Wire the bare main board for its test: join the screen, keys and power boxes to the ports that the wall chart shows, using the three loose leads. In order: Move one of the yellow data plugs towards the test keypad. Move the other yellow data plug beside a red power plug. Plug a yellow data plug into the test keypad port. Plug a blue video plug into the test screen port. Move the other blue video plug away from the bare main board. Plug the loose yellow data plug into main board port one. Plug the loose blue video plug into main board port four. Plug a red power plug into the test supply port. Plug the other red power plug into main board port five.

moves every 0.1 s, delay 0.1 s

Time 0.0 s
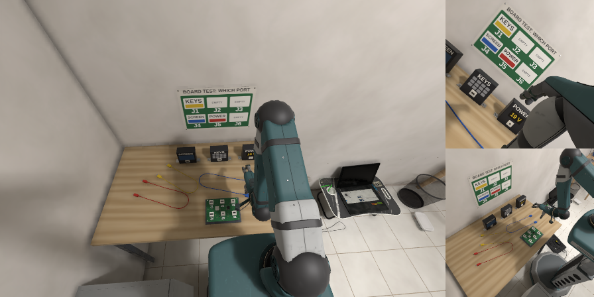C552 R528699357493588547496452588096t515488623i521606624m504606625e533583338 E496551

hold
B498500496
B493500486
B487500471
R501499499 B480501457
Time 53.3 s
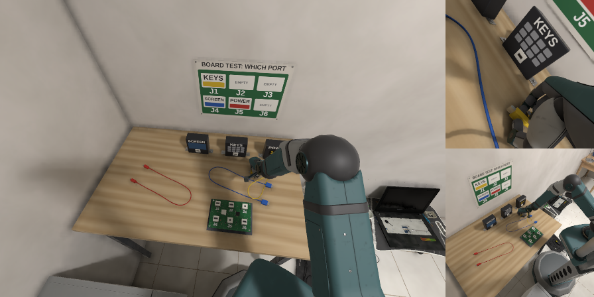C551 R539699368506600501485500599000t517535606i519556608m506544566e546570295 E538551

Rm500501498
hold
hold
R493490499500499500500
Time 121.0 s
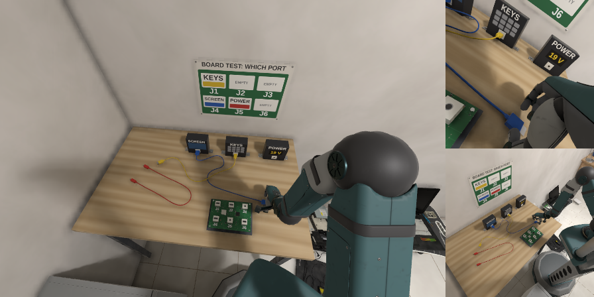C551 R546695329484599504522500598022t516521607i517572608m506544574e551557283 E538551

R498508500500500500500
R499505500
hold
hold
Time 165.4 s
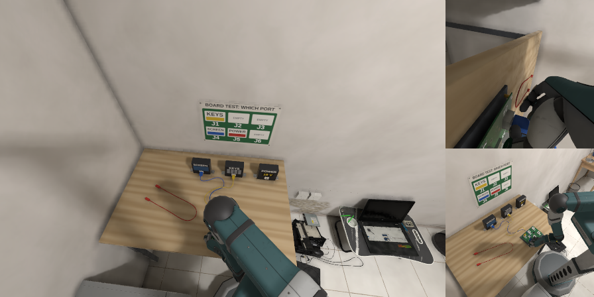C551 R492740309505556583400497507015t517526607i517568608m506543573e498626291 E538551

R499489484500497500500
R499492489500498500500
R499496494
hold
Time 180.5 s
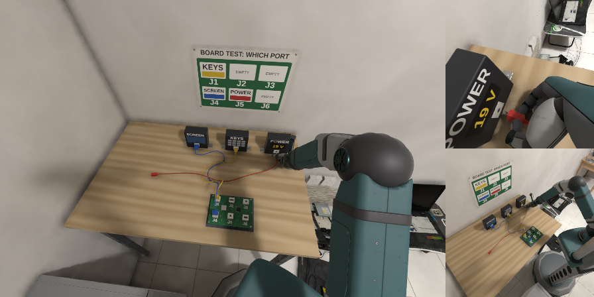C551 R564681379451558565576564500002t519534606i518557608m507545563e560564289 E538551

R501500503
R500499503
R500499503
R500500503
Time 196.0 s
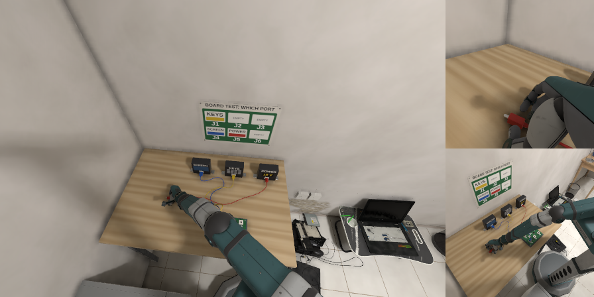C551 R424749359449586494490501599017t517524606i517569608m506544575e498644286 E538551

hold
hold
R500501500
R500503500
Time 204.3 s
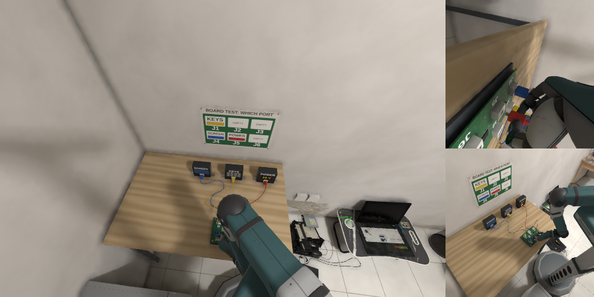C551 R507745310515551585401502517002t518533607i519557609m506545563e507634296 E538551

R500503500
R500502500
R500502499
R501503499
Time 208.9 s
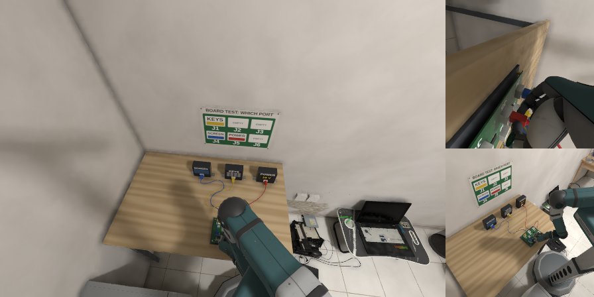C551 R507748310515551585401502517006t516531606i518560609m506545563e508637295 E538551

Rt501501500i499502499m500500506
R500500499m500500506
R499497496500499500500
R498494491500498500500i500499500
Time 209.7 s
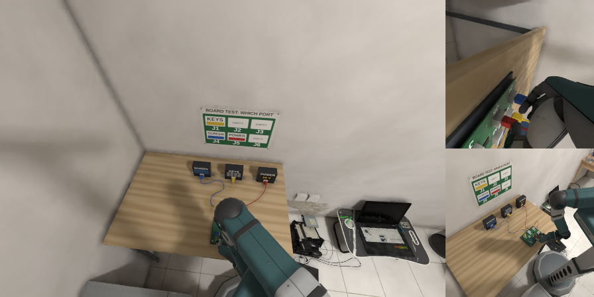C551 R506745305512551585401502513009t517530607i517565608m506543574e505636294 E538551

R499495494
hold
hold
hold
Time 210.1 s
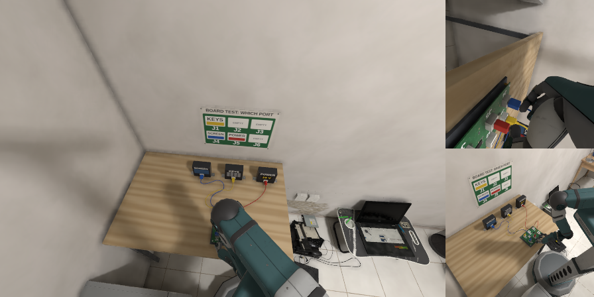C551 R505742301510551585401502510015t517526607i517568608m506544574e503635293 E538551

hold
R488498502498499502500
R473496505496497503500
R456493506493495504500
R443491504491494506500
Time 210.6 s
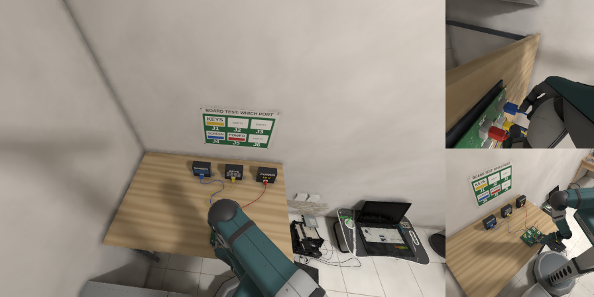C551 R499742302506554584400500508015t517526607i517568608m506544574e500631291 E538551

R438489502489495507500
R437486500487496507500
R438481500484499507500
R438477502482502507500t499495500i499506500
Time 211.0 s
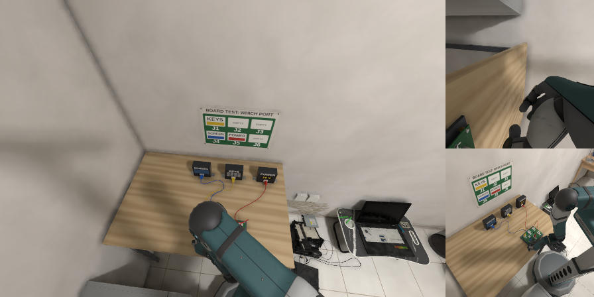C551 R474738304495566575400491501015t517526607i517568608m506544574e489617283 E538551

R440473504479506507500t498489502i498513502
R442469507476510507500t498488503i498511502
R444465509475513507500
R447464510475515507500
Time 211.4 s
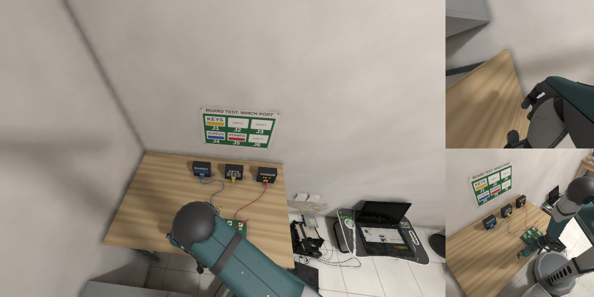C551 R449727306492585552403482514030t516516609i516578610m506544574e486597275 E538551

R457470507480513505500t500499500
R469479504486509503500
R484489502492505502500
R495496500
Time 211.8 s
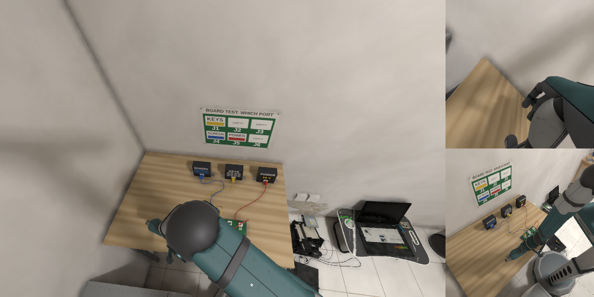C551 R432716309492596529408482535034t515513609i515580610m506544574e487586270 E538551

hold
hold
hold
hold
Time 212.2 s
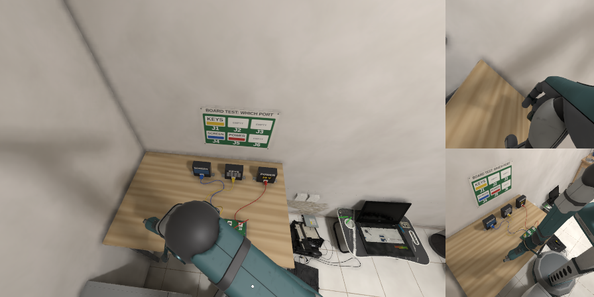C551 R429714309492597525409483539034t515513609i515580610m506544574e487585270 E538551

R500500500500500500500
hold
hold
hold
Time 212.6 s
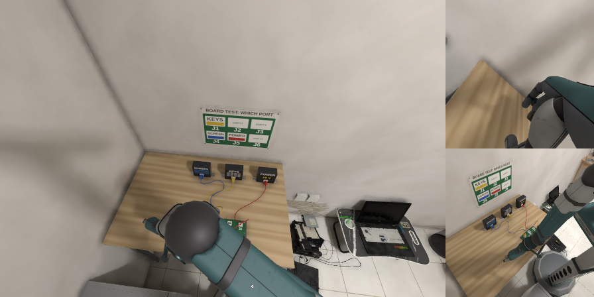C551 R429714309492597525409483539034t515513609i515580610m506544574e487585270 E538551

hold
hold
hold
hold
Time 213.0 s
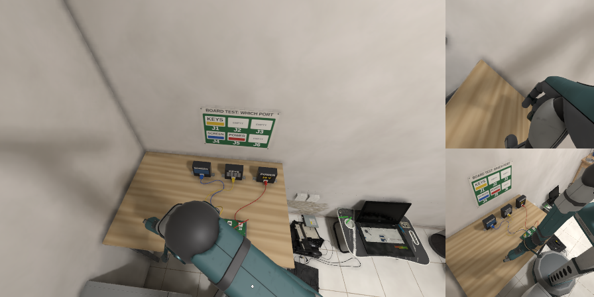C551 R429714309492597525409483539034t515513609i515580610m506544574e487585270 E538551

done
